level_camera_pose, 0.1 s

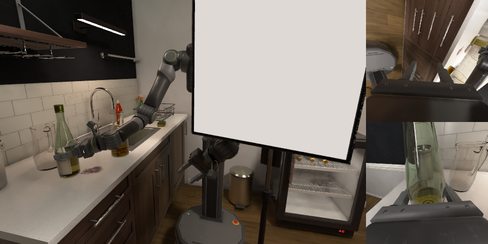R -501 312 742, -97 22 -12, -12 0 99, 79. L 13 388 685, -65 69 32, -73 -68 0, 55. Camera 1359, 0 24 97, 100 1 0
R375578435403522488488500599079 L503597421435569532427432500055

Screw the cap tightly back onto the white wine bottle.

R375577435403521488488500599069
